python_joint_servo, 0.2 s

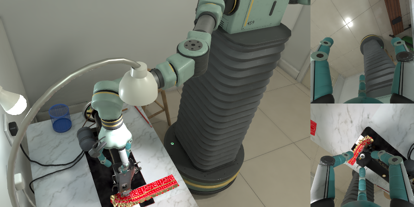R joints 84 36 99 50 70 102 -126, 416 -721 213, 19 4 -98, -97 -11 -20, 50, tips 0 -33 147, 29 16 147, -29 17 146. L joints 105 6 -80 77 -126 131 -63, 499 -29 450, 0 0 -100, 0 -100 0, 142, tips 0 82 147, 71 -41 147, -71 -41 147. Torso joints 451. Camera 893 -864 923, -65 34 -68, 41 91 7
right.servo_j([1.469, 0.624, 1.725, 0.878, 1.225, 1.776, -2.192])
right.gripper.move(0.050)
right.move_thumb(0.000, -0.033, 0.147)
right.move_index(0.029, 0.016, 0.147)
right.move_middle(-0.029, 0.017, 0.146)
left.servo_j([1.829, 0.101, -1.396, 1.351, -2.193, 2.288, -1.106])
left.gripper.move(0.142)
left.move_thumb(0.000, 0.082, 0.147)
left.move_index(0.071, -0.041, 0.147)
left.move_middle(-0.071, -0.041, 0.147)
torso.move(0.451)

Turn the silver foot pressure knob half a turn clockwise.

right.servo_j([1.435, 0.621, 1.690, 0.799, 1.194, 1.775, -2.102])
right.gripper.move(0.031)
right.move_thumb(0.000, -0.026, 0.145)
right.move_index(0.020, 0.011, 0.144)
right.move_middle(-0.020, 0.012, 0.143)
